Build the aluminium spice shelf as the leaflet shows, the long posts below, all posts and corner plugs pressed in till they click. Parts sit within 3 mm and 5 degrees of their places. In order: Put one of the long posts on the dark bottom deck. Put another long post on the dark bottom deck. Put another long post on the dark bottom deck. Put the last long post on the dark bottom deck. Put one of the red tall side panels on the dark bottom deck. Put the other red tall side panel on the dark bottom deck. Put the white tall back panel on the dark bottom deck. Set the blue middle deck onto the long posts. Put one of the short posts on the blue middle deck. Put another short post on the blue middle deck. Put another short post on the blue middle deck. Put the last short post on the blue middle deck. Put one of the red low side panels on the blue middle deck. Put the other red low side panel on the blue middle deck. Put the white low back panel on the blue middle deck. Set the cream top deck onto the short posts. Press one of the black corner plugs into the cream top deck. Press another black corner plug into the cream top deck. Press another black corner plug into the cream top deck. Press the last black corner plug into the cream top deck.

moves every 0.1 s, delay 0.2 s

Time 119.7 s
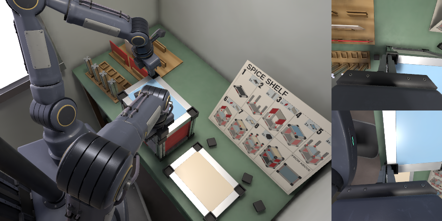C558 R492698343500600500577500564003e474594281 L486697415513599511564500423003e411602401

hold
hold
hold
R499503499 L499502499
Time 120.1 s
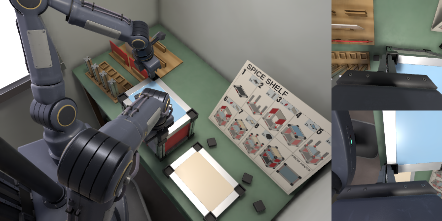C558 R493700343500600500577500564003e474595283 L486699415513599511564500424003e411602401

R499505499 L499505499
L500502499
R499501499 L500501499
hold
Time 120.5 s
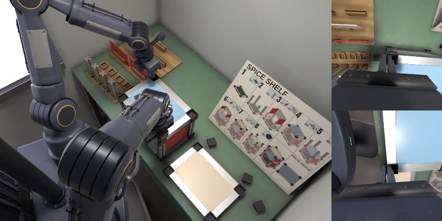C558 R493700343500600500577500564003e474595283 L486699415513598511564500424003e411602401

hold
R499501499500500500513 L499501499500500500513
hold
hold
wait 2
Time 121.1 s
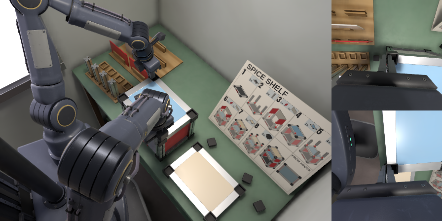C558 R493700343500600500577500564004e474595283 L486700415513599511564500423016e411602401

hold
R500498498 L500497499
R500492498 L500491499
R500485499 L500484498
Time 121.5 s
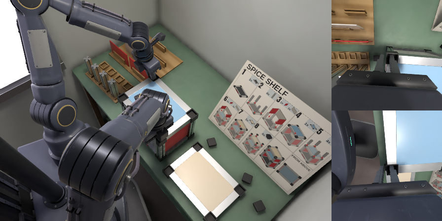C558 R492700343500600500577500564016e474595283 L486700415513599511564500424016e411602401

R499481499 L499481498
R499482499 L499482499
R499488499 L500488499
hold
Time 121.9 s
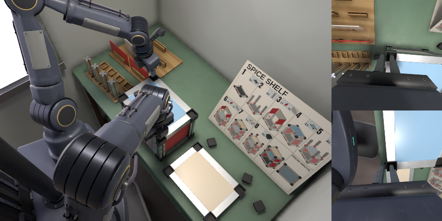C558 R492694343500600500577500564016e473594279 L486693415513598511564500424016e409600398

hold
R500500499 L499499499
R500500498500500500526 L499499499500500500526
R500498496500502500500 L498499499
